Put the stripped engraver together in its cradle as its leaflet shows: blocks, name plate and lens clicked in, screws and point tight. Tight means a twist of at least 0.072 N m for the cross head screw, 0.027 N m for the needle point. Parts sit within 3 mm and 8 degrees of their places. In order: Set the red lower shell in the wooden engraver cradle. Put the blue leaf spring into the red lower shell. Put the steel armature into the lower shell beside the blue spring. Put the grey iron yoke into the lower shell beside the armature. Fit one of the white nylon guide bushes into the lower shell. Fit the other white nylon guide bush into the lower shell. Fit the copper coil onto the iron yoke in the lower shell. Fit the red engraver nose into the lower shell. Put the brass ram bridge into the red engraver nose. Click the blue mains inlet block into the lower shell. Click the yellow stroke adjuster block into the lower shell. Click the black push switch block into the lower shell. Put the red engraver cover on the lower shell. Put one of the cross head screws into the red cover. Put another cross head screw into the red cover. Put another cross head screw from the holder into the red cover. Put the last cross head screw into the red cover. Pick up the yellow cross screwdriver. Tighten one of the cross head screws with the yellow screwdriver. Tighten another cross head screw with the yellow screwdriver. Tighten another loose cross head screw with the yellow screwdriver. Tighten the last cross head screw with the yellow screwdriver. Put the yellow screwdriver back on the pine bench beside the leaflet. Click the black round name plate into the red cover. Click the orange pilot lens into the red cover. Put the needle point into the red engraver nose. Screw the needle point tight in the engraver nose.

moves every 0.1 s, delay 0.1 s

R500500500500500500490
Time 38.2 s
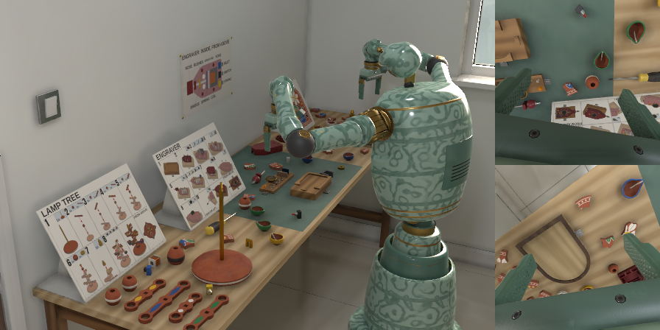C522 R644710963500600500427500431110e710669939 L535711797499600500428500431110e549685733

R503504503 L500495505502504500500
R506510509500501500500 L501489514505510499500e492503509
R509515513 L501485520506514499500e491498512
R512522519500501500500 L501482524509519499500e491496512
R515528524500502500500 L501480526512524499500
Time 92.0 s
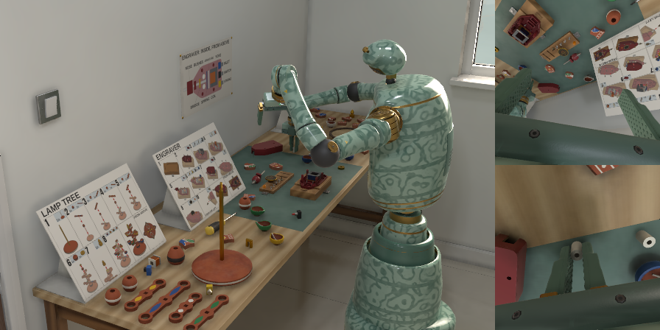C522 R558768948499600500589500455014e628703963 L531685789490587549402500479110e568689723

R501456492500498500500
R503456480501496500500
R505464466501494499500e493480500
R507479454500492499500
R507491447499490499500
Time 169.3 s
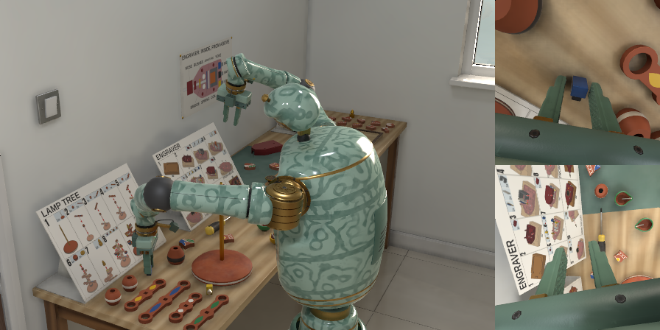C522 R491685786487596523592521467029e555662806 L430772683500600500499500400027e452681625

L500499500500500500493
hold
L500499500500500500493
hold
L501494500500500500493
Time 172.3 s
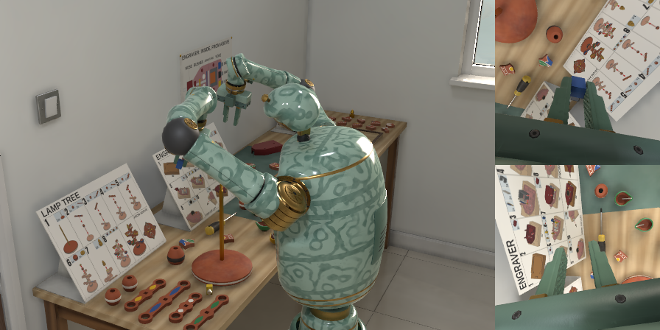C522 R491685786487596523592521467029e555662806 L456687695468594512406467504017e467639618

B499495498
B498491496
B497486493
B497481491
B496476489
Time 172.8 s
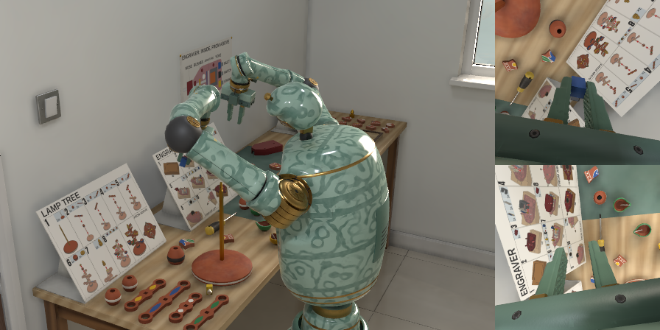C522 R497685792487596523591521465029e560662812 L460687703468594512406467506017e469639625

B494471487
B493467485
B493463483
B493459481
B492456479
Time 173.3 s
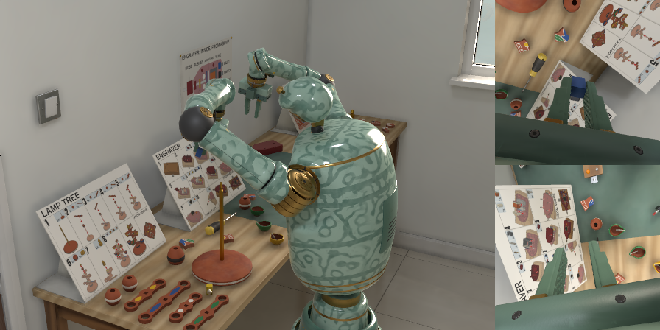C522 R514685813488596524589521460029e579662829 L471687726469594514406467511017e477639648

B491454478
B490452477
B489449476
B489447475
B490447475
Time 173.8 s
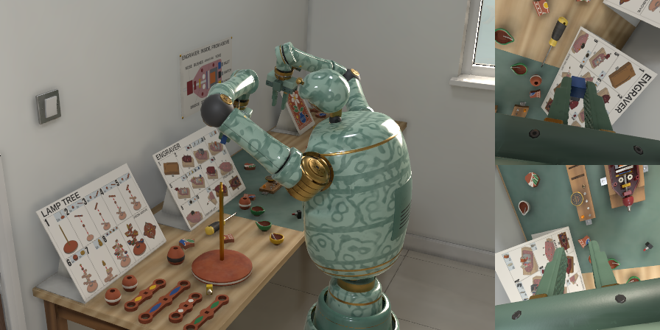C522 R538685838490596525586521453029e601662846 L489687754470594517407467519017e487639673

B490446475
B489446475
B489446475
B489447475
B490448476
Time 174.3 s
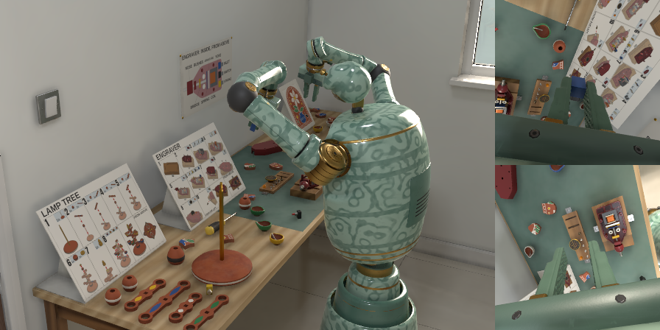C522 R570685866493596525581521445029e633662868 L513687787472594519410467527017e503639706

B490450477
B490453478
B491456479
B492458480
B493461482
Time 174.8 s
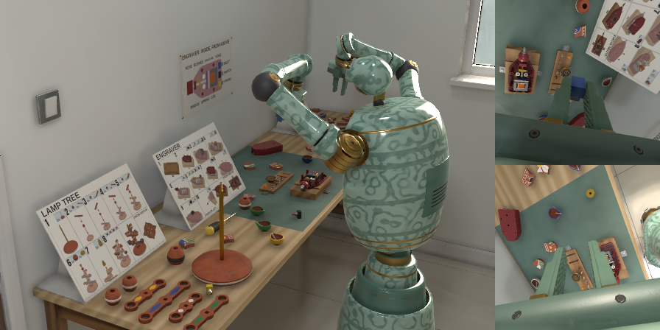C522 R601685887495596526576521438029e665662885 L538687814473594522412467535017e521639735

B493466484
B494470486
B495474488
B496479490
B497484492
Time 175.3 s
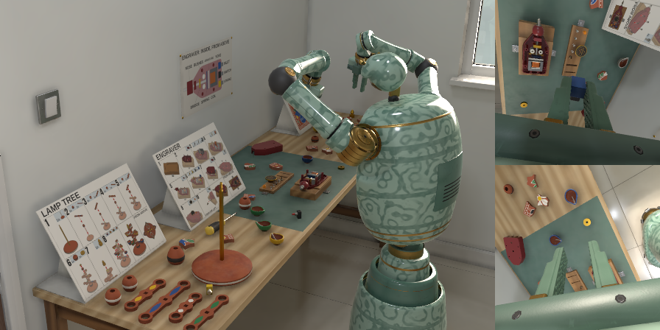C522 R622685900496596526572521434029e686662895 L554687831474594523414467540017e534639753

B498488494
B499494497
hold
hold
hold
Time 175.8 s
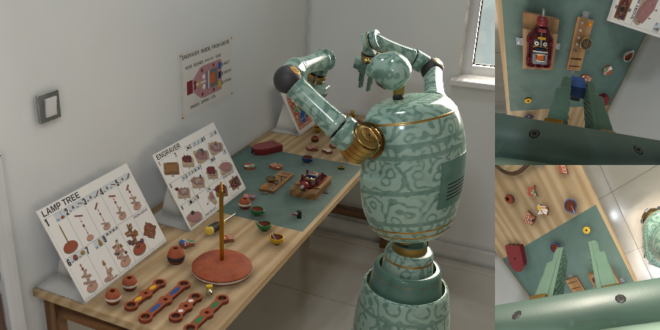C522 R627685903497596526572521433029e693662897 L558687834475594523415467541017e538639759

hold
L504514507499500499500
L507529514498500498500
L509540520497500496500
L511544522496500495500
